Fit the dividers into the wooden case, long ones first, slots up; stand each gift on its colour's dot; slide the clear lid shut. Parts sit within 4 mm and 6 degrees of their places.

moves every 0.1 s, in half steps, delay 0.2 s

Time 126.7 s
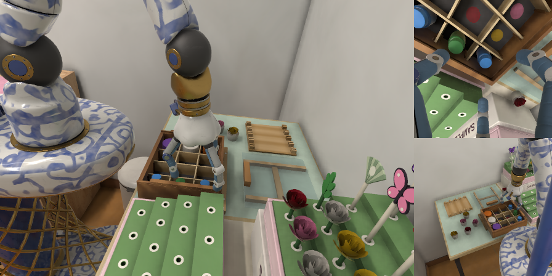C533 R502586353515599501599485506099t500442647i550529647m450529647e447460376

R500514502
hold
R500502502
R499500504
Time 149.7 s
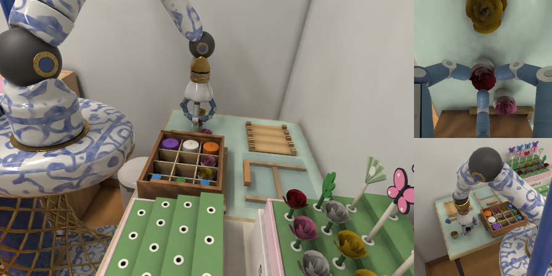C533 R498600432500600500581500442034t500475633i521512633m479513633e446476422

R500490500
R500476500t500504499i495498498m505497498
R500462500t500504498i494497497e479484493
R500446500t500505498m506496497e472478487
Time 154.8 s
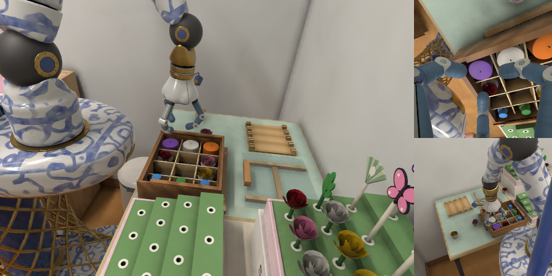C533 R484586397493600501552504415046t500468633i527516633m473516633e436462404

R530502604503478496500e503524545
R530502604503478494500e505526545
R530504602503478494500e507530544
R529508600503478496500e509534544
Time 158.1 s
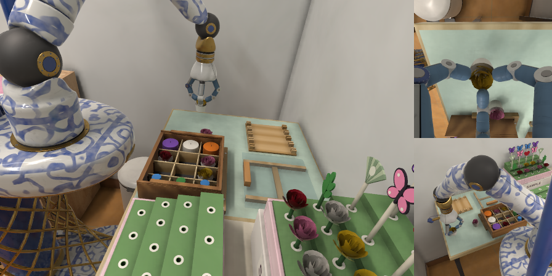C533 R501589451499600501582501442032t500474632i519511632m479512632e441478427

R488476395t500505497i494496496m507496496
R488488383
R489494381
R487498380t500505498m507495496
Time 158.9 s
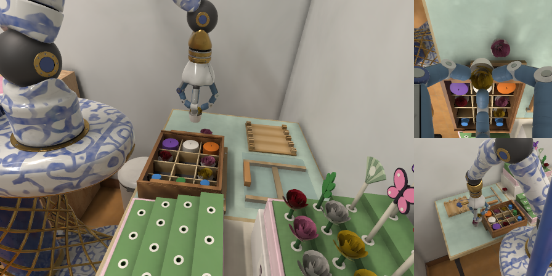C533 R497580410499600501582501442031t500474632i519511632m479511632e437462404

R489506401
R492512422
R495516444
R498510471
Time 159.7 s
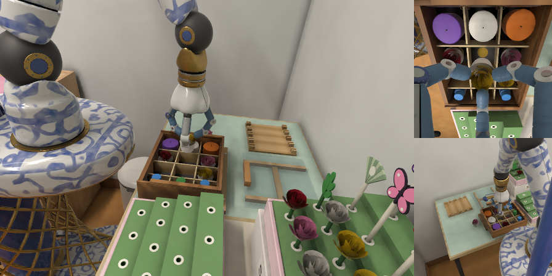C533 R493583379499600501582501442031t500474633i519511632m479511632e441460393

R500514500
R500530500498500500500
R500542500
R500546500
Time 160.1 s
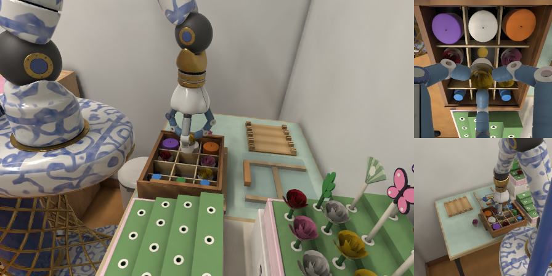C533 R493584379499600501582501442031t500474633i519511632m479511632e442460394

R500544500i495496497
R500538500
R498528500
R498520500t500504498i496497498m505496497
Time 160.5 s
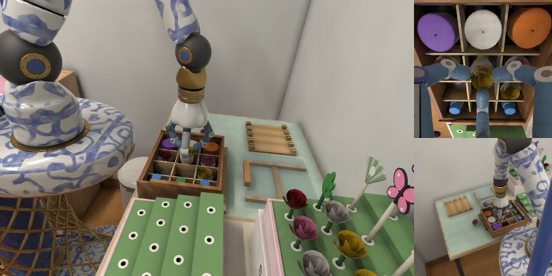C533 R494593379499600500582501442031t500474633i519511632m479511632e450465397

R500510500t500502499i499499499m502499499
R500504500t500499500i501500500m499500500
Rt500498500i501501500m499501500
Rt500497500i502501500m498501500
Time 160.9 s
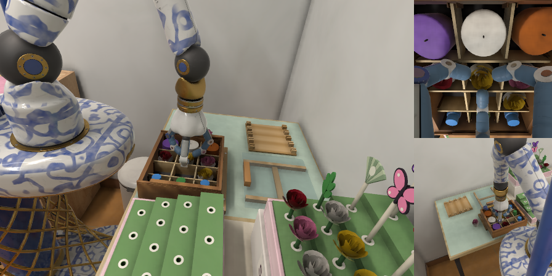C533 R493598380499600500582500442031t500474633i519511632m479511632e454467397

Rt500498500m498501500
Rt500499500i503502500m498501500
Rt500501500m499501500
hold
Ri501501500
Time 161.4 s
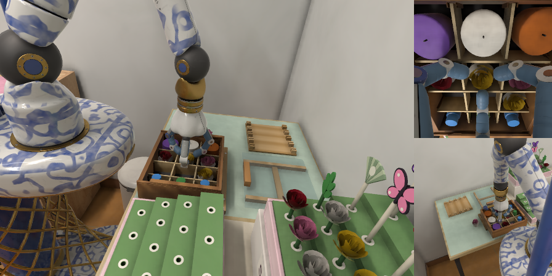C533 R493598380500600500582500442036t500472633i521512632m477512632e454467397

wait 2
R500476500
R502456502500502500500t500498500i503501500m498502500
R507456519500514498500t500496500i504502500m497502500
R516468541500528500500m497502500
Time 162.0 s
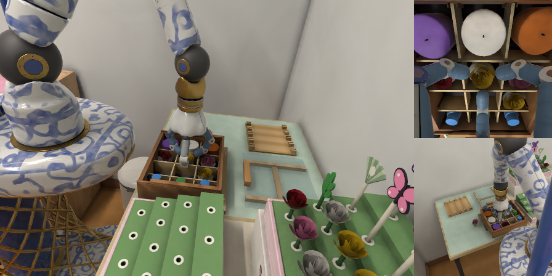C533 R494596379499600500582500442038t500473633i523513632m477513632e452466396

R524482567500542500500t500498500e482510550
R529490584500554500500
R534496594500562500500
R534500594500564500500
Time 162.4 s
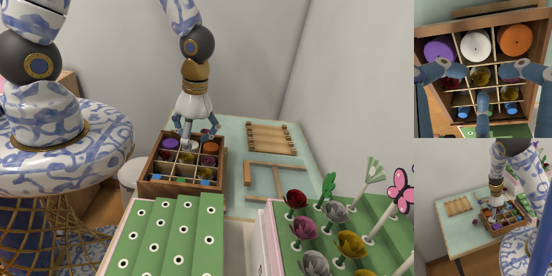C533 R496589387500600500570500428045t500469633i527515632m474515633e446464401

R531504588502560498500
R526508579502552498500
R519514558502538500500
R512516536500524500500
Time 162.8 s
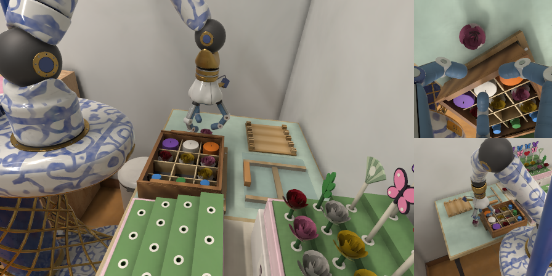C533 R503589407500600500531500405046t500469633i527515632m473515633e444471416

R508510515500512498500
hold
R500500500
R500500500502500500500
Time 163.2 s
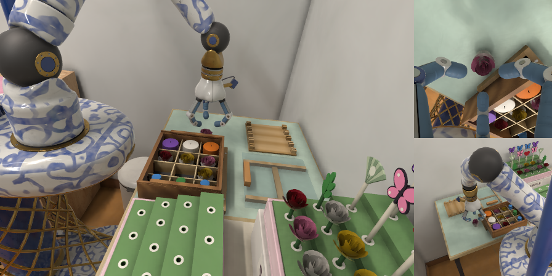C533 R506591416500600500512500401046t500469633i527515632m473515633e445476423

hold
hold
R500518500
R502536500t500502500i498499500m502499500
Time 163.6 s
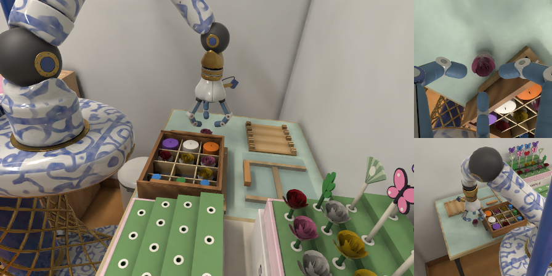C533 R506592416500600501511501401046t500469633i527515632m473515633e445476422

R502540500t500504500i496498500m504498500
R500534500
R498520500t500505500i496498500m504498500
Rt500505500i496498500m504498500
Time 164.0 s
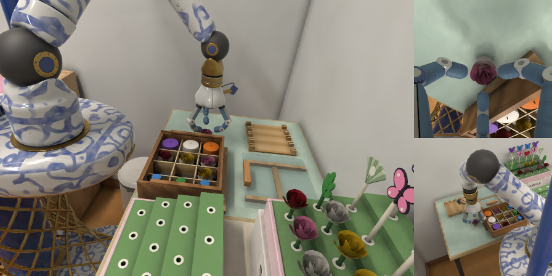C533 R507597416500600501511501401043t500471633i525515632m475515633e448479424

R500500500i496498500m499500500
Rt500503500i501500500m499501500
Rt500498500i499500500m501500500
Rt500500499i497498498m505498498
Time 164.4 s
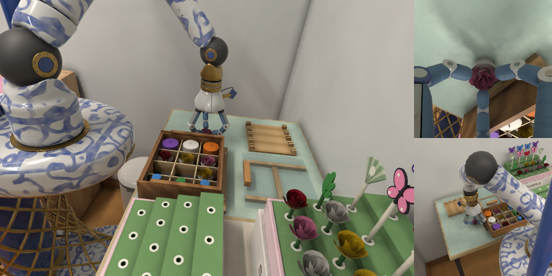C533 R506600416500600501511501401034t500476633i522513633m478513633e450480424

R500498498t500501498i494497497m506496497
R500494500m505497498e495502505
R500490500t500503499i496498499
R500476500m505498499
R500462500i496497498m505498498
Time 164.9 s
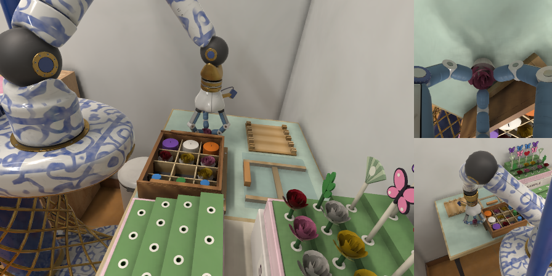C533 R507599416500600501511501401032t500476632i520512632m479512632e449480424

R500448500
R498438498
R489440480500498502500
R478448460499494504500t500504498i495496497m506497497
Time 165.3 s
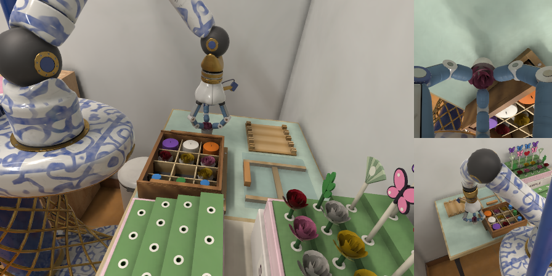C533 R506592416500600501511501401031t500476632i520512632m479512632e445477423

R462462433499490506500i494496497
R453476414501490508500m507496496
R446488404501488508500
R445494402501488508500e492474450
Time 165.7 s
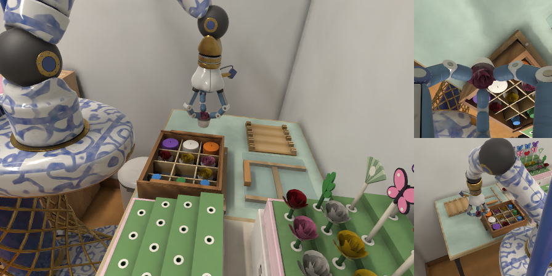C533 R502581408498600501515501401031t500476632i520512632m479512632e440468415

R443498400500488510500
R445502402500488510500
R450504409499488508500
R454508418499490508500
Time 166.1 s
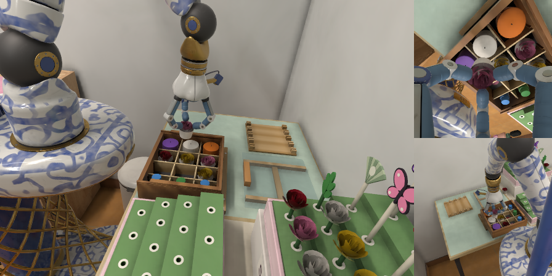C533 R490580388492600502523504403031t500476632i520512632m479511632e438462403

R464512435499492506500
R477516454499494504500
R487510478
R495504493t500503498i497496498m505498497
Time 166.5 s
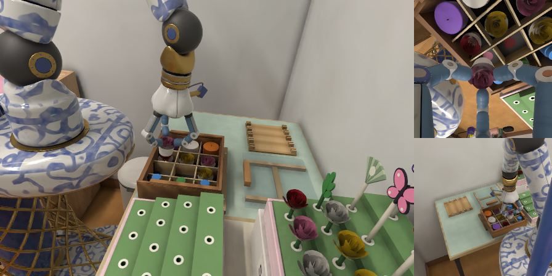C533 R480581371487599502530506405031t500476632i520512632m479511632e439460394

R498500500500500502500
R500500500
Rm504498498
hold
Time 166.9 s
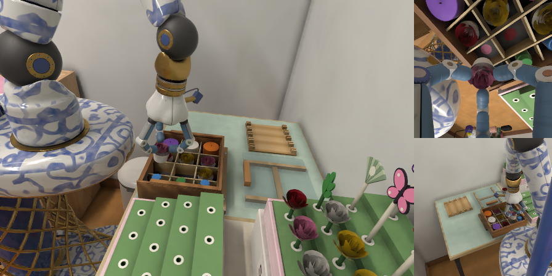C533 R478583368486599502532506405031t500476632i520511632m480512632e441460394

R500502500
R500514500
R500528500
R500538500
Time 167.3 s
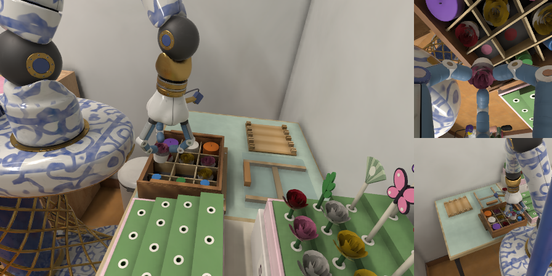C533 R479583368486599502532506405031t500476632i521511632m480512632e441460394

R500544500
R500540500t500504498i495497497m505497497
R500534500t500505498i494496497m506496497
R498526500500500500500i494496496
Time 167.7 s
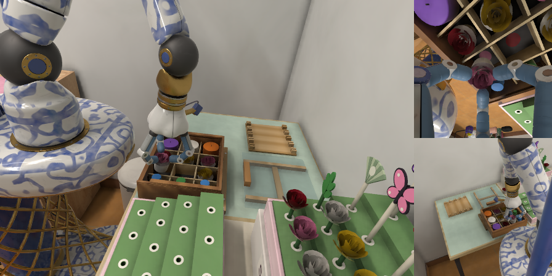C533 R479590368486599502532506405031t500476632i521511632m480512632e448464397

R498520498t500504498i495497497m505497497
R500510500t500501499i499499499m502499499
Rt500499500i501500500m500501500
Rt500498500i502501500m499501500
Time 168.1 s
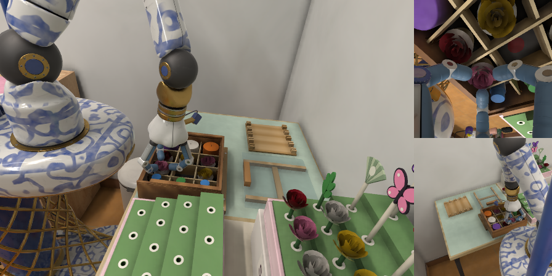C533 R479597368485599502532506405031t500476633i520511632m479511632e454467397

Rt500498500i502501500m498502500
Rt500498500i503502500
Ri502502500m498501500
hold
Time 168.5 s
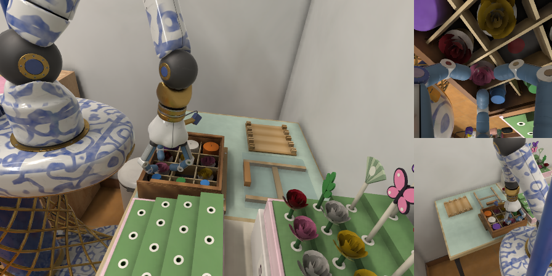C533 R479597368486599502532506405034t500474633i522511632m479512632e454467397

hold
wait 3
R500478500
R505460497t500498500i502501500m498502500
R526460490498504500500t500496500i503502500m496502500e481492505
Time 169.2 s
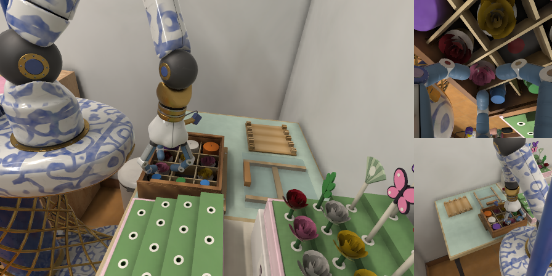C533 R479597368485599502532506405038t500473632i524513632m477513632e454467397

R552474480496508497500e510510514
R578486470494512497500m498501500
R591492462493516495500
R598496459493518495500
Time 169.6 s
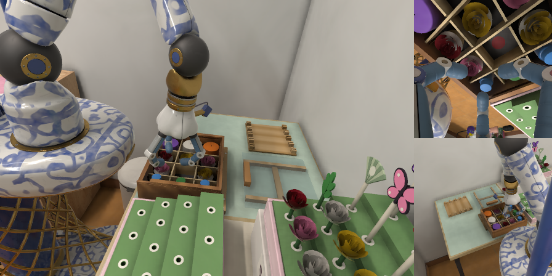C533 R486589365487599501528504404045t500469632i526515632m473515632e451466398

R600498459491516494500
R600500459491516493500
R600502459493516491500
R600502457493516491500
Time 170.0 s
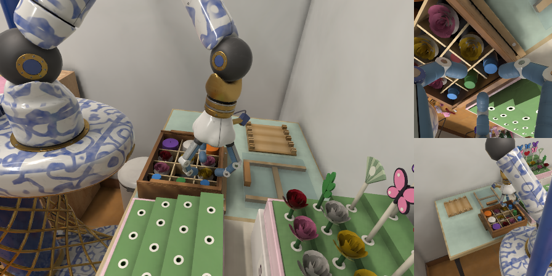C533 R507588356489599496516498401045t500469632i527515633m473515632e463474400

R600502457493516493500
R600502459493516491500e555558486
R600504459493516491500
R591506462493514491500
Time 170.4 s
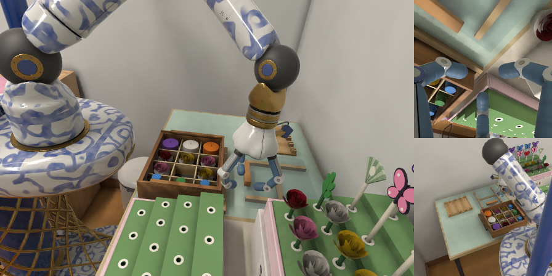C533 R528588348493599492504492400046t500469632i527515633m473515632e476485397

R580508466493514491500
R561512475495510493500
R543514485497506495500
R522510491499504496500
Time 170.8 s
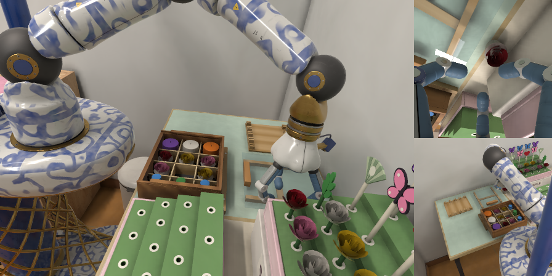C533 R546590340496599488493488401046t500469632i527515633m473515632e486497392

R507504495
hold
hold
hold
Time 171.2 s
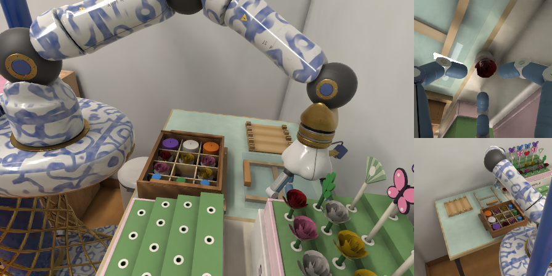C533 R550592338498599487490487401046t500469632i527515633m473515632e489502390

R499516496
R498532489t500501500i498499500m502499500
R497538491t500503500i496498500m504498500
R499534496i496498500m504498500
R500520500t500504500i496498500m504498500
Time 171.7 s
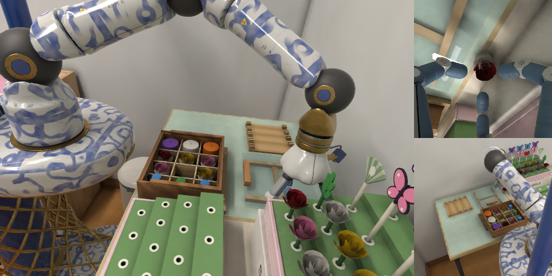C533 R550595337498599487490487401045t500469632i527515633m473515632e490503389

Rt500505500i496498500m504498500
R500500500i496498500m504498500
Rt500504500i496498500m504498500
Rt500503500i500500499m500501500
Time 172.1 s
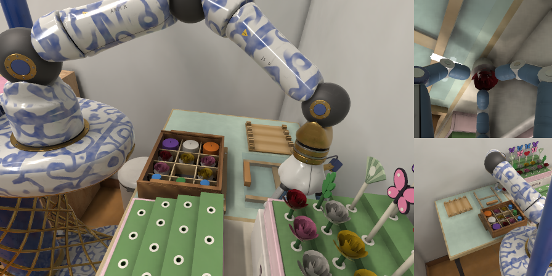C533 R550599337498599487490487401035t500474632i522513633m478513632e491506388

Rt500499500i498499499m502499499
R500500500t500501498i495497497m505497497
R498496500t500503498i492495496m508495496
R500492500t500504497i491496495m509496495
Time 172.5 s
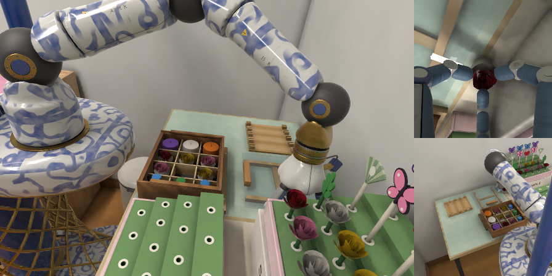C533 R550599337498599487490487401033t500476633i522512633m479512633e491505388

R500482500t500504498
R500468500
R500452500
R500440500
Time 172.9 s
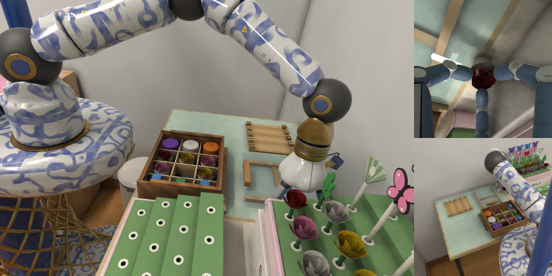C533 R550597337498599487490487401032t500476632i521512633m479511633e490504388

R487440504500502500500e480468513
R469446515502506500500e472460524
R443458529504510499500e460448534
R421472540504514499500
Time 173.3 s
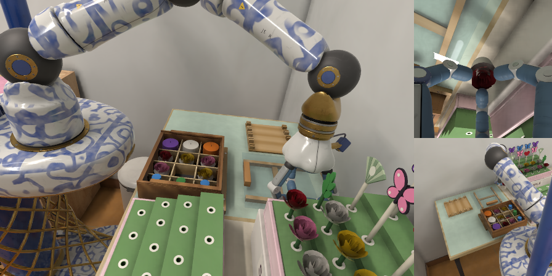C533 R548585338498599487489487401032t500476632i521512633m479511633e487498389

R407484548506516499500
R403490549506518499500
R401494549506518499500
R403498549506518501500
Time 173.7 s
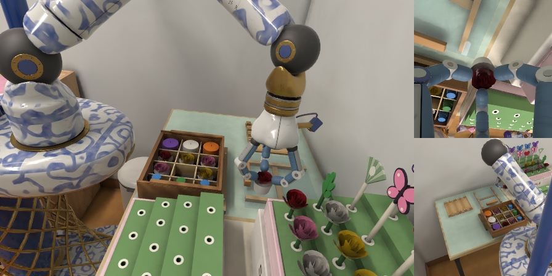C533 R532580346499600492479492403032t500476632i521512633m479511633e477486397

R403500549506518501500i492495495m509498495
R403502551506518501500e428458523
R407502548506518501500e432464518
R416506543506516501500e438468510
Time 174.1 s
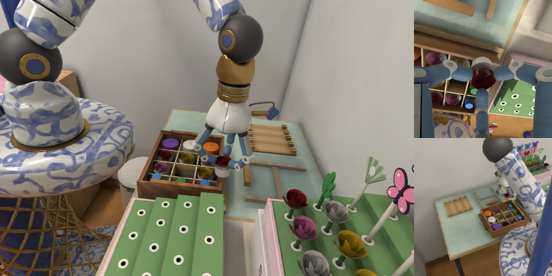C533 R511580357500600496466496406032t500476632i521512633m479511633e461474403

R432510534506512501500
R450514524504508503500
R471512514502506502500
hold
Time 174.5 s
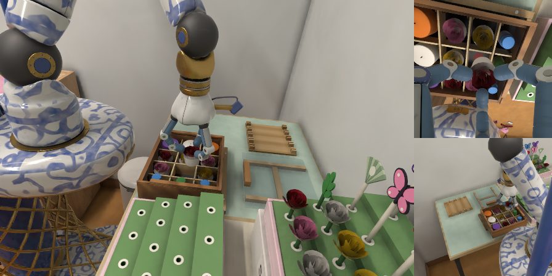C533 R496581365500600500458500409032t500476632i521511633m479511632e448467405

R498500500
hold
hold
R498514502
R498530502m509499496
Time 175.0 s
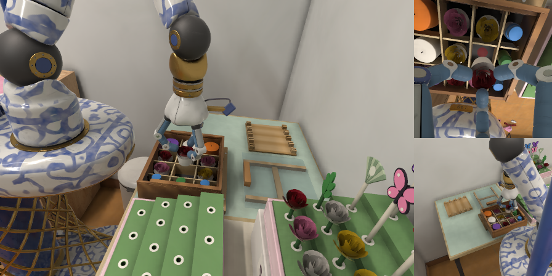C533 R492583367500600501455501411032t500476632i521511633m479511632e446466405

R498542502
R498546500
R498542500
R500536500
